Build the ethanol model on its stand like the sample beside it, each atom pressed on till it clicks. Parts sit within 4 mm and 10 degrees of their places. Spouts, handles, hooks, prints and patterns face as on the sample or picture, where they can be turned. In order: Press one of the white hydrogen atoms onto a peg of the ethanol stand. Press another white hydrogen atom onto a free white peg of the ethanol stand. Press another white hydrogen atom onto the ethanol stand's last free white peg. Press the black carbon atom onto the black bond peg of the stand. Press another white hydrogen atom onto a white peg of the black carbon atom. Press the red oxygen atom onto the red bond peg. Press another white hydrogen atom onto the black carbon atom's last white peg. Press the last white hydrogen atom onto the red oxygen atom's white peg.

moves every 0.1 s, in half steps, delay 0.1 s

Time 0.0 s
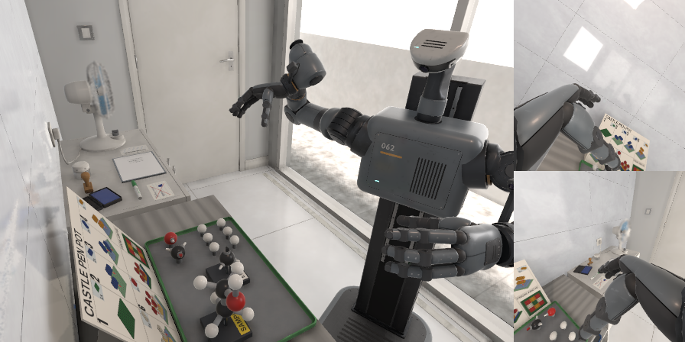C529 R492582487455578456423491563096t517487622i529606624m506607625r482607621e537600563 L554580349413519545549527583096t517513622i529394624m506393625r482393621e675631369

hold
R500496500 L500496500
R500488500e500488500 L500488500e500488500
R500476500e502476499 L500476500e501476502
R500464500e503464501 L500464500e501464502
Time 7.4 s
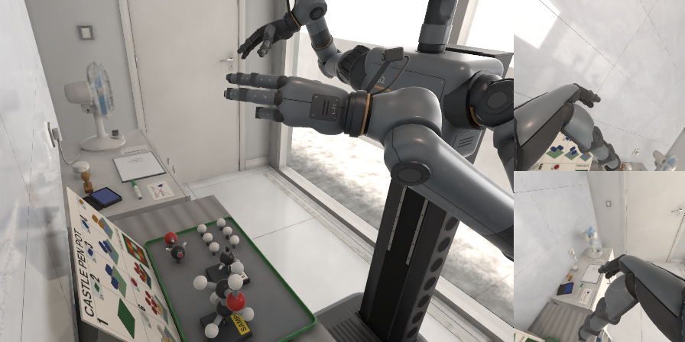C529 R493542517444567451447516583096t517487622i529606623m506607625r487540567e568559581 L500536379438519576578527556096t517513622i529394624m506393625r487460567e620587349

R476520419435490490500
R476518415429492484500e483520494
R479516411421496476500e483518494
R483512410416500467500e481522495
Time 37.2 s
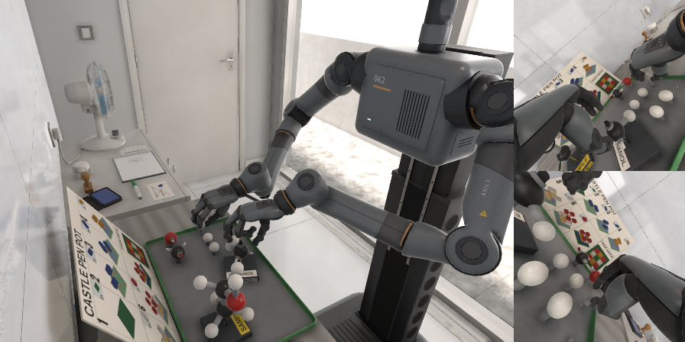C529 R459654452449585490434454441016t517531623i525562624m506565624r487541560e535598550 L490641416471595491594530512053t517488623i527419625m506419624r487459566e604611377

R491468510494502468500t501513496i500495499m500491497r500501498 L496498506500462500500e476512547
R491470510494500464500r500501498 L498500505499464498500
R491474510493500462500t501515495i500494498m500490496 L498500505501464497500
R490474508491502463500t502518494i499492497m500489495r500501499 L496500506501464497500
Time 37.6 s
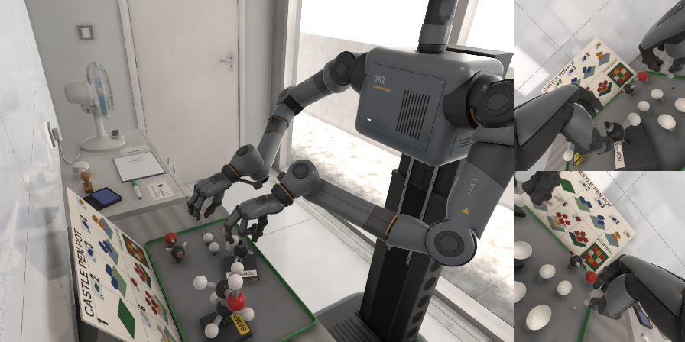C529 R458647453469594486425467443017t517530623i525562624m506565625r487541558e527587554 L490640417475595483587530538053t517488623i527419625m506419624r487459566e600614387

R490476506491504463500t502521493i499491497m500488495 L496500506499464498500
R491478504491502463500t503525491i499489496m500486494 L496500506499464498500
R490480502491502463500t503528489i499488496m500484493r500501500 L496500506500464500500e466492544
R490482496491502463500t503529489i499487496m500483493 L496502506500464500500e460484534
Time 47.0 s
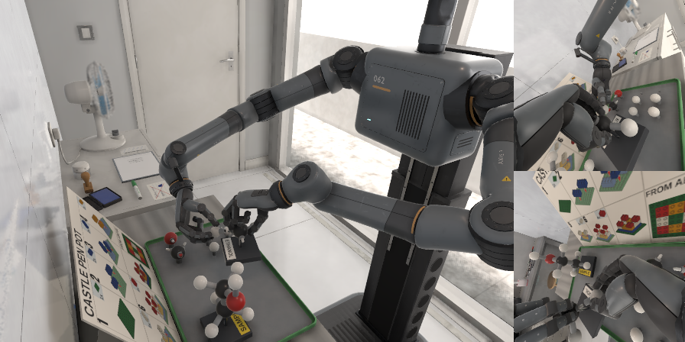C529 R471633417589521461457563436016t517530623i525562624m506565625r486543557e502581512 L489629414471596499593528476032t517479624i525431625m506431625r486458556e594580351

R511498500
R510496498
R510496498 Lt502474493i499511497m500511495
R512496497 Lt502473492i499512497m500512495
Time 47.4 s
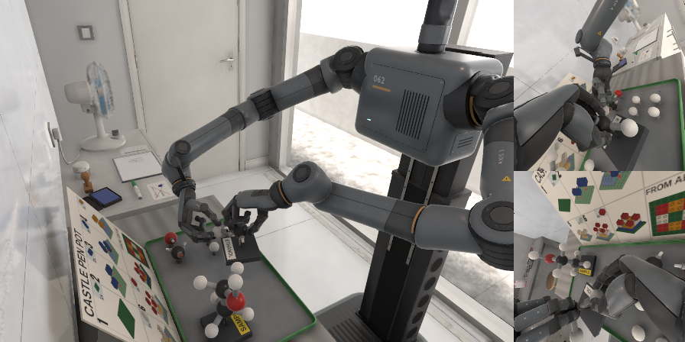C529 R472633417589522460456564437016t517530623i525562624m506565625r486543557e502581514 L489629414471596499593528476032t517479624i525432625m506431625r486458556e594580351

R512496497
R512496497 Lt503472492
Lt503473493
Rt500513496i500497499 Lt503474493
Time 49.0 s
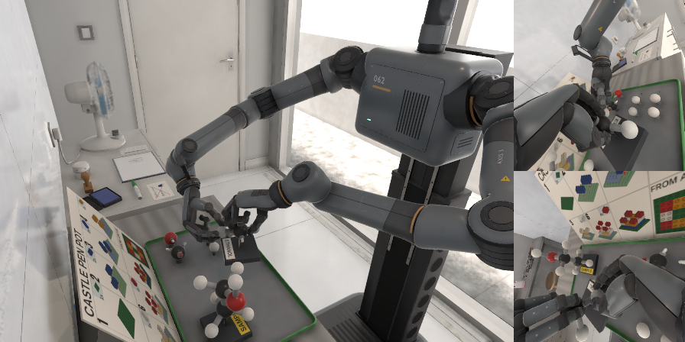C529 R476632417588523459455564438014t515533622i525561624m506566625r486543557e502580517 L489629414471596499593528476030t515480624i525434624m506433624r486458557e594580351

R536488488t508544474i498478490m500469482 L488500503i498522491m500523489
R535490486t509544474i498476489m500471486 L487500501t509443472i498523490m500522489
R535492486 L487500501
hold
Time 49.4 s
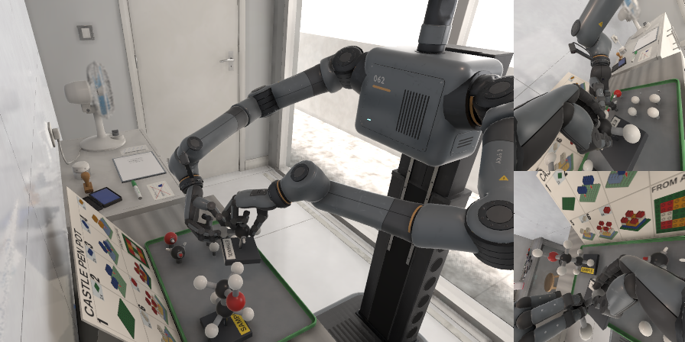C529 R477631416588525458453564439013t513535622i525561624m506568625r486543557e503580520 L489630415472596499593527476031t515486624i525440623m506438622r486458556e593580351

hold
R526496489 L489498500
R519498492 L493496499
R507502495 L497494499
R497506499 L501494497
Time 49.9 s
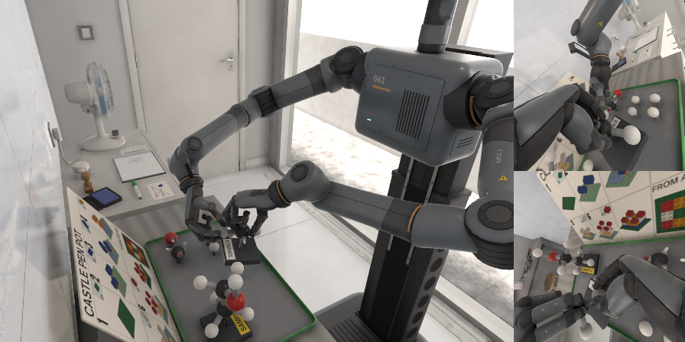C529 R477631416588524459454564438013t513535622i525561624m506568625r486543557e503580520 L489630414472596499593527476030t514486624i525441623m506439622r486458556e593580351

R493506503 L503494497
R491504504 L504494498t510444474i498524489m500523488
Lt510446475i498526488m500526486
hold
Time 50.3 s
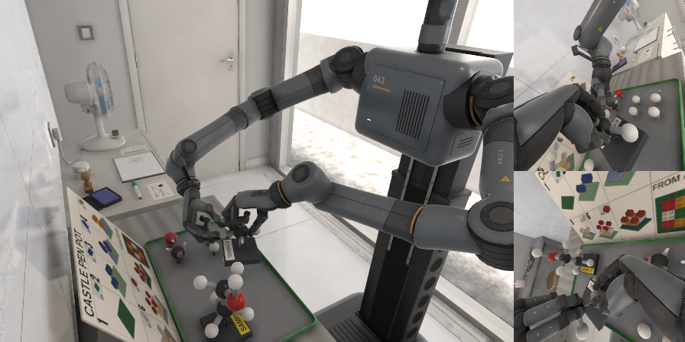C529 R476632416589522460456564437012t514535622i525560624m506567626r486543557e503581517 L489629414471596499593528476030t514481623i525436624m506434624r486458556e594580351

hold
R497500503
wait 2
Rt504524490i499488496m500485494
Rt500499500i500501500m500499500
Rm500501500
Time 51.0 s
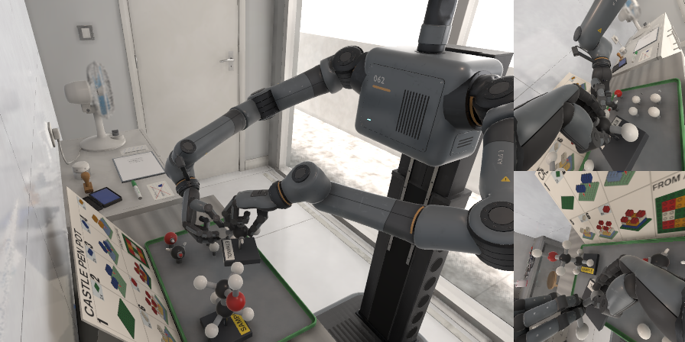C529 R475632416589522460456564437012t514535622i525560624m506566626r486543557e503581516 L489629414471596499593528476030t514481624i525436625m506434625r486458556e594580351

Rt500497500i500503500m500502500
Rt500497500i500504500m500504500 L503492501
Rt499497500i500504500m500504500
Rt500490500i501509500m500507499r500498504
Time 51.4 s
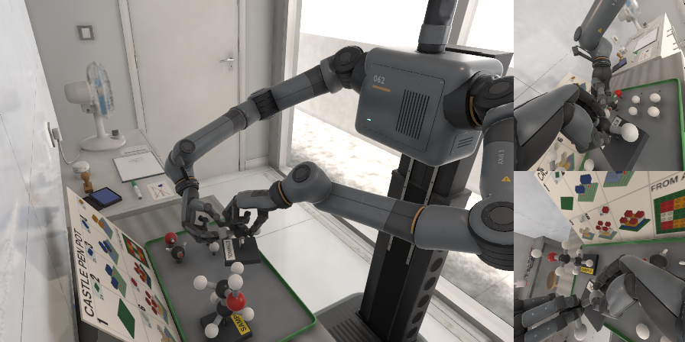C529 R475632416589522460456564437016t515532622i525562624m506568626r486543557e502581516 L489629414471596499593528476030t514481624i525436625m506434624r486458556e594580351

Rt501486501i501510501m500506499r500498506
Rt502487501m500503499r500498507
Rt502495501r500499505
Rt501501500m500499500r500499504
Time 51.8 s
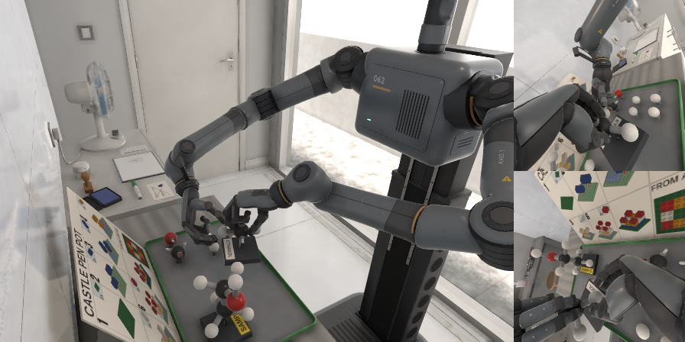C529 R475632416589522460456564437034t515522623i526571624m506574625r487541561e502581516 L489629414471596499593528476030t514481624i525436624m506434624r486458556e594580351

hold
R493496505r500500502 L499488498500504500500
R479492511 L493474494500510500500i498528487m500527484
R470490516500502504500t500498500i500502500m500502500 L486460486499518498500
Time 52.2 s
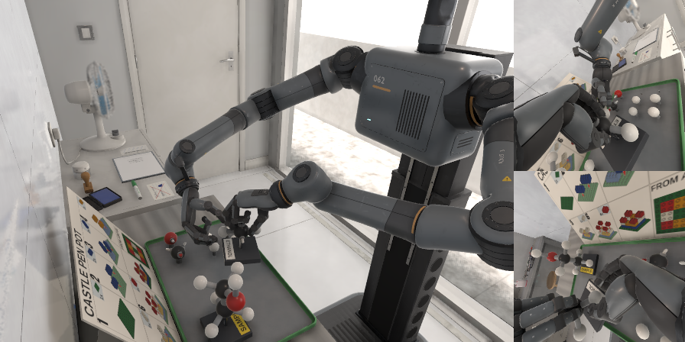C529 R474632417589522460456564437036t517520623i526573625m506573625r487540566e502581516 L489629414471596500593528475030t514481624i525436624m506434624r486458556e594579350

R473494519503500514500 L480448482501526497500e480420478
R482498520507500523500i500502500 L479456485501532497500e475412482
R496500517508498531500e498474542 L484480492503536497500e471416492
R507504517508498536500 L494522502504532498500e473450502
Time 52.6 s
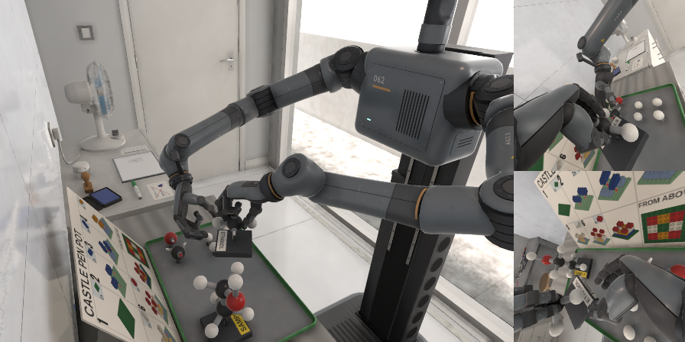C529 R468632420586531460450561439040t517519623i526574625m506575625r487540567e502578518 L485620411472596505587527458030t514481624i525436624m506434624r486458556e591565346

R511504517509498537500 L506562515502524499500
R513508516509500537500 L517590526502516499500
R515508516509498537500 L520594529502510499500
R516506517509498537500 L518582523
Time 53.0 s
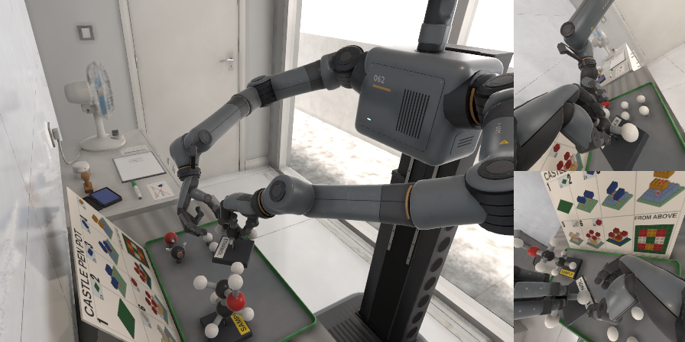C529 R470634424574556464435549442040t517518623i526575625m506575625r487540567e502573528 L485632414475596512578527443030t514481624i525436624m506434624r486458556e586563348

R516506517509498537500 L515562516
R518508517509498537500 L510540509
R518508518507498538500 L505522507
R518508518506498536500 L501512502t505470493i499515495m500515494
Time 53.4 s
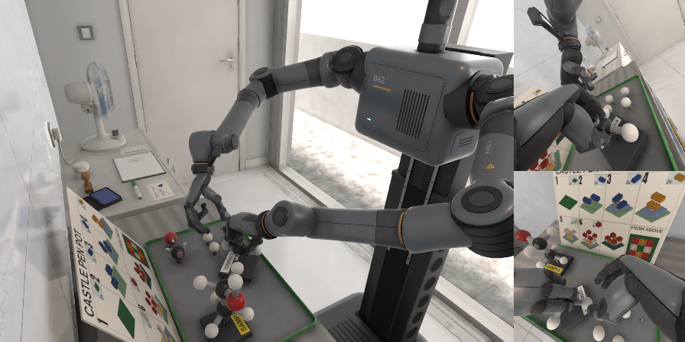C529 R472637428556577469424532444040t517518623i526575625m506575625r487540567e504568537 L488647417476596513577527442030t514481624i525436624m506434624r486458556e587575352

R518508518506498536500 L501504502500502500500t501500500i500501500m500501500
R519510520507496538500 Lt500501500i500499500m500499500
R519510520505496539500 Lt500501500i500498500m500499500
R519510520505498539500 Lt500501499i500498499m500498499
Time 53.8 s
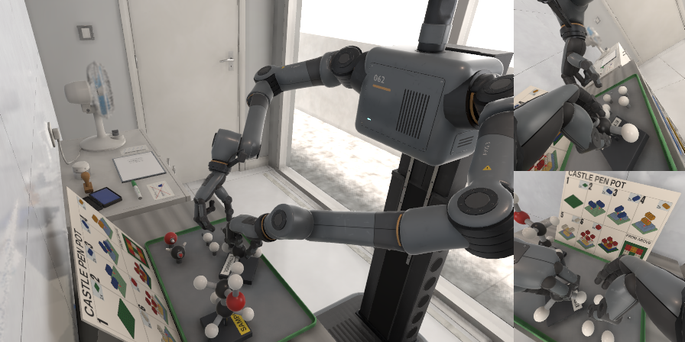C529 R475639432533591473418512444040t517518623i526575625m506575625r487540567e508569544 L488649418476596513576527441034t514484624i525435625m506433625r486458556e587576353

R520510522505498539500 Li500498500m500498500
R518510523505498539500 Lt501504500i501491500m500492500r500501504
R519512525504498537500 Lt502506500i501486500m500484500r500502506
R519514525504498537500 Lt502504500m500487500r500502508
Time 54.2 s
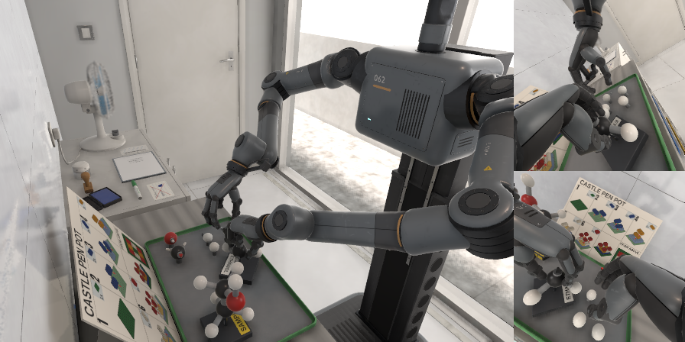C529 R478641437505597476418490443040t517518623i526575625m506575625r487540567e515575550 L488649418476596513576527441039t514485623i526431625m506429624r487458557e587576353

R518514527505498539500 Lt502501500m500495500
R518516527505498539500 Lr500500504
R516518528505498539500
R514520529504498537500 Lt500499500r500500502
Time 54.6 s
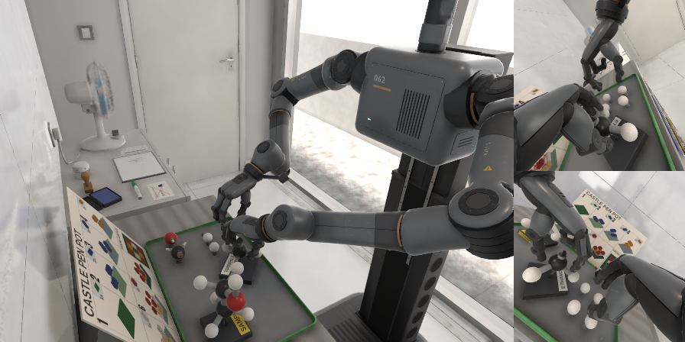C529 R481644443478595478424469442040t517518623i526575625m506575625r487540567e524582555 L488649418476596513576527441054t516489623i527419624m506418625r487460565e587576353

R511520528503498533500 Lt500499500
R507520523500500526500
R502518516500500517500e514510503
R499514509500500511500
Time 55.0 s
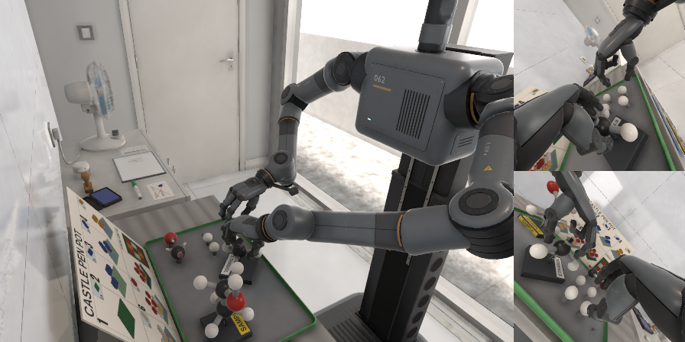C529 R482648449456587480434453442040t517518623i526575625m506575625r487540567e533588558 L488649418476596513576527441053t517488623i527419624m506419625r487460567e587576353

R497512503500500506500
R498510501
hold
hold
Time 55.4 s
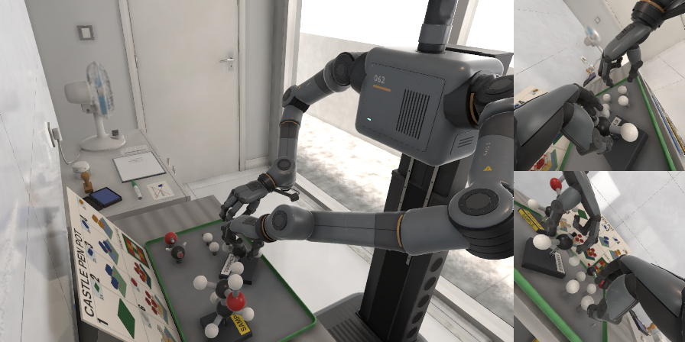C529 R482650450451585480436449442040t517518623i526575625m506575625r487540567e534589558 L488649418476596513576527441053t517488623i527419624m506419625r487460567e587576353

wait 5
R498500501
hold
hold
hold
R496508500501500502500
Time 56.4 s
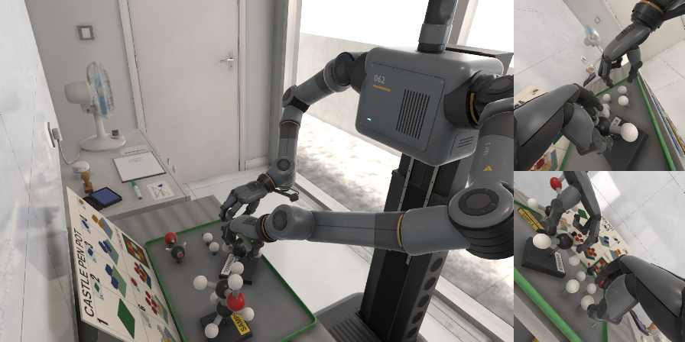C529 R482651450451585480436449442040t517518623i526575625m506575625r487540567e534589558 L488649418476596513576527441053t517488623i527419624m506419625r487460567e587576353

R491520499
R488526498
R488528496t500503500i500497500m500497500 L500498500
R490526497t500508500i499491500m500491500 L501484497501498502500
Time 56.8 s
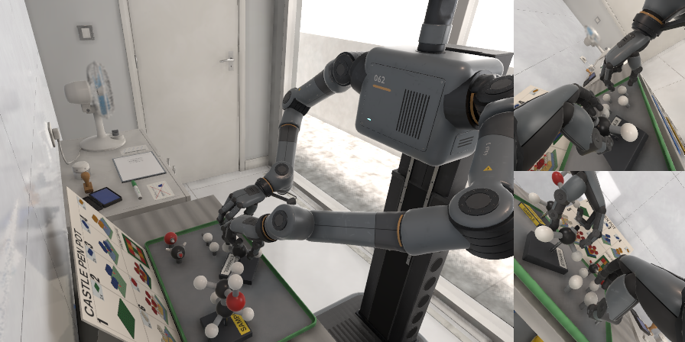C529 R480655450450584480437449442040t517518623i526575625m506575625r487540567e534591556 L488649418476596513576527441053t517488623i527419624m506419625r487460567e587576353

R495522498t500512500i499488500m500488500 L503472497501496502500
R497514499t500502501i500499500m500498500 L506470498501486502500
Rt501513497i500494498m500494497r500500499 L504472498502474504500
R500500500t504530488i499485494m500486493r500500497 L503478497502466504500
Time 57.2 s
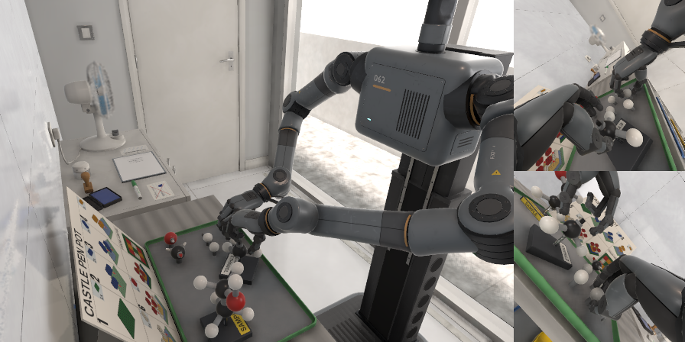C529 R478659450450584480437449442025t517526624i525567625m506567625r487540567e534593554 L489644417474596512580528447053t517488623i527419624m506419625r487460567e590577352

Rt507546475i498474490m500476488 L498482496502464506500
Rt507545475i498474490m500476489r500500497 L499486498502462506500
Rr500500497 L499486498504462505500
Rr500500497 L500486500504462505500e521550537
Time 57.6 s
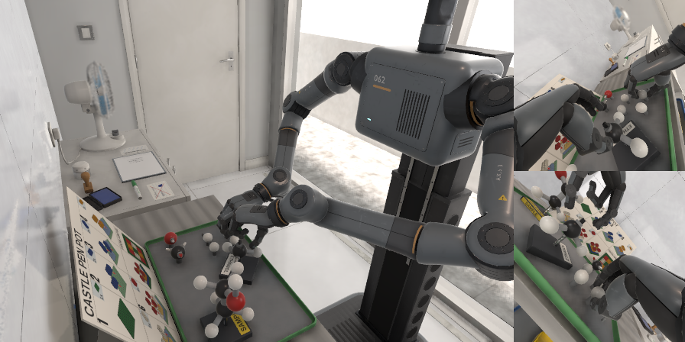C529 R478659450450584480437449442018t517531622i525566624m506565624r487540563e534594554 L489640416469595506590532471053t517488623i527419624m506419625r487460567e600592357

R500498500t506540478i498476490m500478489r500500497 L500490500504462505500
R499484498t505536483i498479492m500480491r500500497 L500492500504462505500
R497470499t504531486i498481494m500483493 L500494500503464503500
R494468502501500491500t504528488i499483494m500484493r500501497e485476510 L501494502503464503500
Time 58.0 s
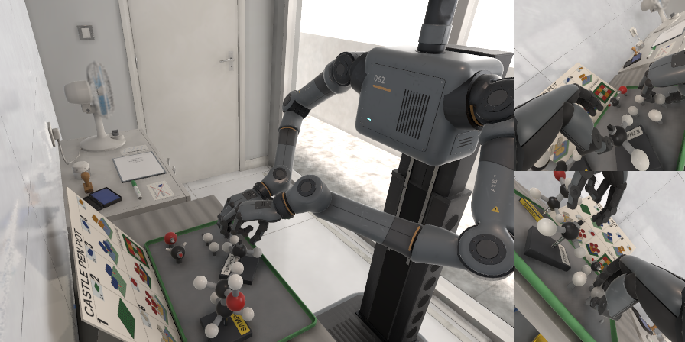C529 R478657449450584480437449442018t517531623i525566624m506565624r487540559e534593554 L489638416465594500594535499053t517488623i527419624m506419625r487460567e604603366

R493474503501502480500t503525490i499484495m500486494e479468511 L501494502503462503500
R490476502499502472500t503523492i499486496m500487495e473464509 L501496502503462503500
R489480505502502467500t503522492r500501499e468458506 L499496503503464503500
R487482505502504462500m500488495r500502499e463450504 L499498503505464502500
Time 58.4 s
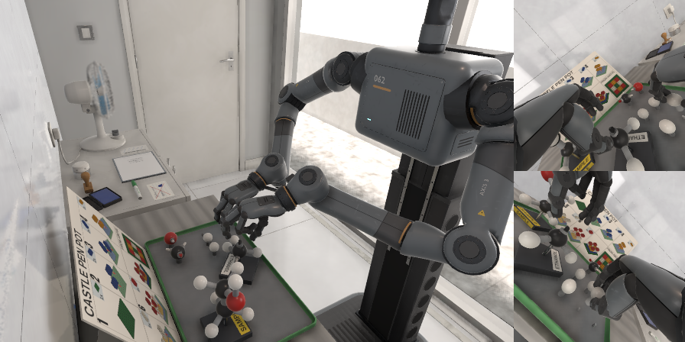C529 R477652450461590480430458442019t516530623i525565625m506565624r487541557e530587557 L489637416464593493590536522053t517488623i527419624m506419625r487460567e604610376

R485482506499504461500i499487496e461446501 L499498503505464502500
R485484506499504461500t503525491i499486495m500487495 L500500504504462500500
R483484507501504461500t504528489i499485494m500486494 L500500504504462500500
R483482505501506461500i499484494 L500502504504464500500e477504544
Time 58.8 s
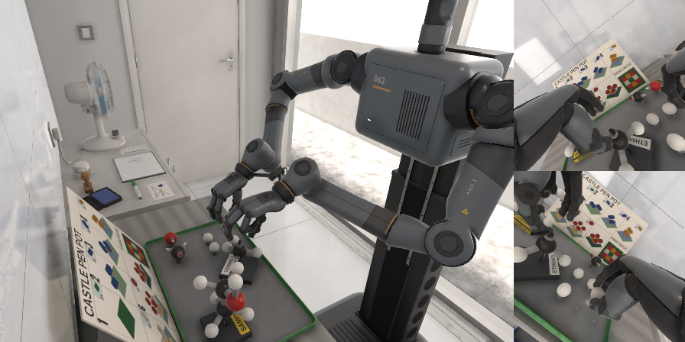C529 R476649451488597481421479443019t516529623i525565625m506565624r486543556e522576557 L489637416466593487580536548053t517488623i527419624m506419625r487460567e600614386

R483484505500506463500t504529489 L500504504504464500500
R484486504500506463500t504531487i499483494m500485493 L500502504504464500500
R483486505498506464500t504532487m500484493 L500504504504462500500
R483486505499506466500 L500506506504462500500
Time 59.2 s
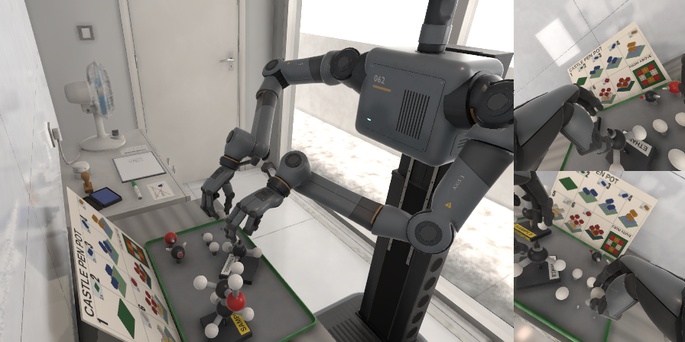C529 R473645452518597482417506445019t516530623i525565624m506565624r486543556e515565554 L489637417470593481561534571053t517488623i527419624m506419625r487460567e595615397

R482484503497506467500 L499508507504464500500e465488536
R481480497496508465500 L499510507506464498500e454478519
R480480489495510465500t504531487m500485493 L499510507506464498500e452474515
R489484463492510475500 L498512505504468498500e457474517
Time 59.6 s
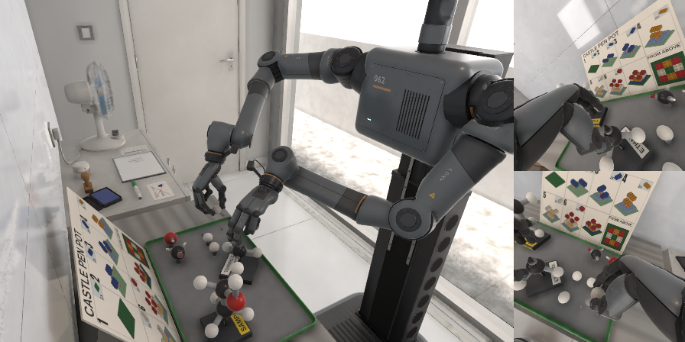C529 R470641451541589479418526448019t516530623i525565624m506565624r486543556e510558550 L489639418476594477538531587053t517488623i527419624m506419625r487460567e588612405

R499488444490510487500t504530488m500485494 L498514505504472498500e463476519
R507496448493506494500 L500514504503478497500e472482516
R510502461496502500500 L501512502501486497500e481488512
R510506477 L501506502502494499500e491494506
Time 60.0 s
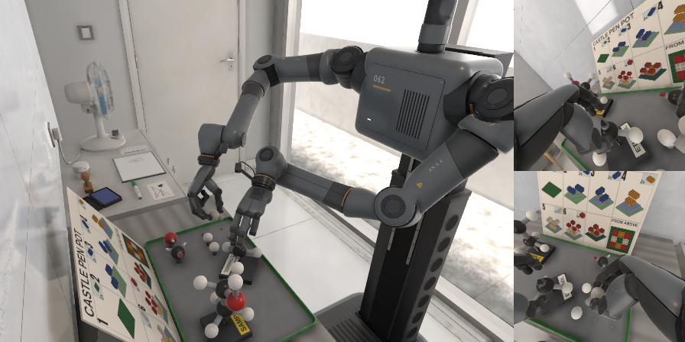C529 R470639442549583472419531451019t516530623i525565624m506565624r486543556e506560545 L489642419482595475522529593053t517488623i527419624m506419625r487460567e580608408

R507504486
L500500500500500500500
Rt505529489i499484495
hold
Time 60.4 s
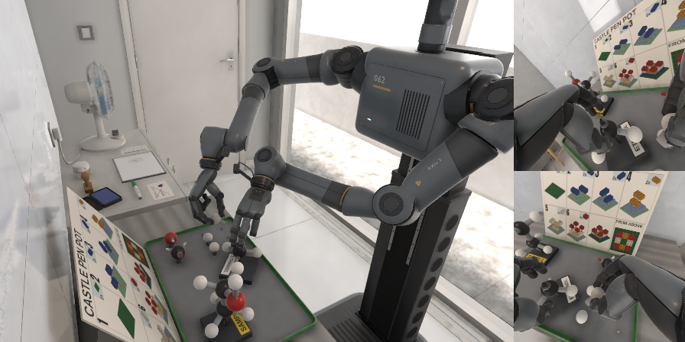C529 R471640439548583471418530451019t516530623i525565624m506565624r486543556e506562543 L489643419483595475519528594053t517488623i527419624m506419625r487460567e579607409

hold
hold
Rt503528489i499485495m500487494
hold
Rt503526490
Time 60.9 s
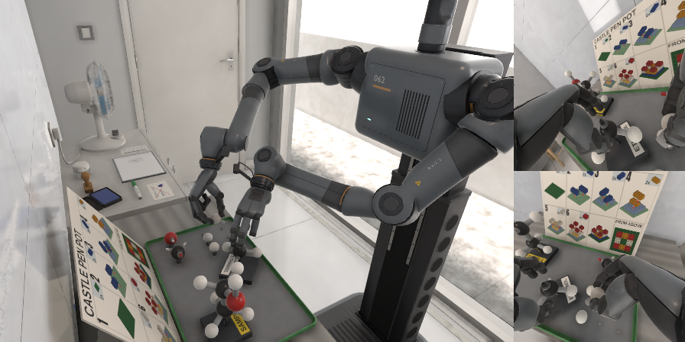C529 R471640439548583471418530451019t517529623i525565624m506565624r486543556e506562543 L489643419483595475519529594053t517488623i527419624m506419625r487460567e579607409

L499500498
hold
hold
hold
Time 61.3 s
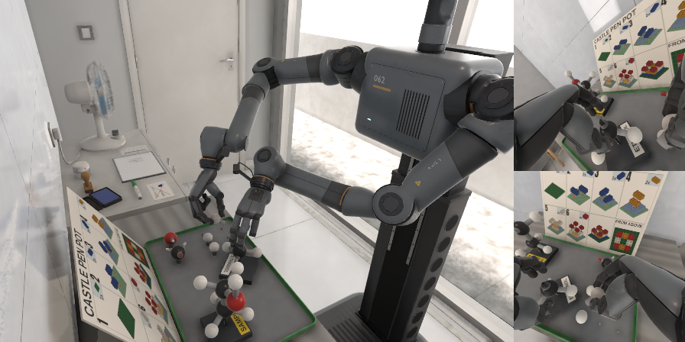C529 R471640439548583471418530451019t517529623i525565624m506565624r486543556e506562543 L489643419483595475520529594053t517488623i527419624m506419625r487460567e579607409

L500510500
L500520500501500497500e494496496
L497524499e490494491
L496524495499500498500t500497500i500503500m500503500e492494490
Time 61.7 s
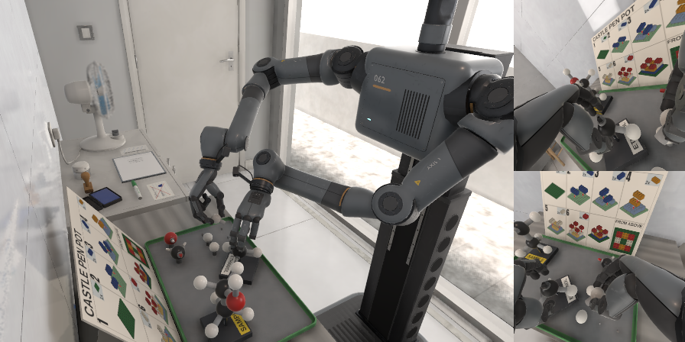C529 R471640439548583471418530451019t517529623i525565624m506565624r486543556e506562543 L489646419484595475520528594053t517488623i527419624m506419625r487460567e579606409

L498524494t500491500i499509500m500508500e495496493
L496518495t500488500i499512500m500512500e495494493
L498510496t500489500i499511500m500512500
Lt501496500i500502500m500502500
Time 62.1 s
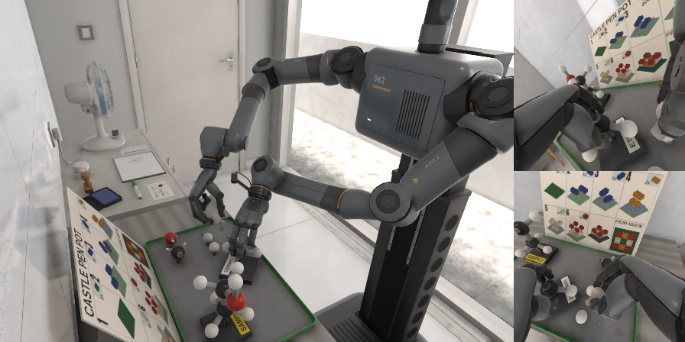C529 R471640439548583471418530451019t517529623i525565624m506565624r486543556e506562543 L488650418484595474520529594035t517479624i526428625m506427625r487460567e577605407

Lt502477494i499509498m500510496r500500498
Lt505459483i499518494m500518491r500500497
Lt506452476i498524491m500523489
Lt506454477r500500497
Lt506452476i498526491m500526489r500500497
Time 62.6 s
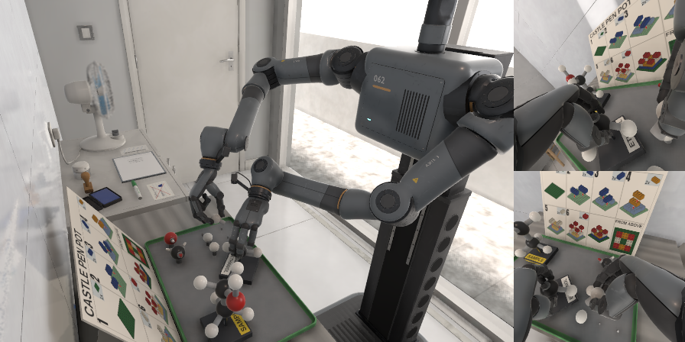C529 R471640439548583471418530451019t517529623i525565624m506565624r486543556e506562543 L488650418484595475520528594031t517476623i526430624m506428624r487460564e577605407

Lt506454477
Lt506457480i498523492m500524490r500500497
Lt505461484i498521494m500521492
R501500497 L501490497500504500500t504466487i499518495m500519494r500500497
L501478497500508500500t503469489i499517496m500518494r500499497e499496477
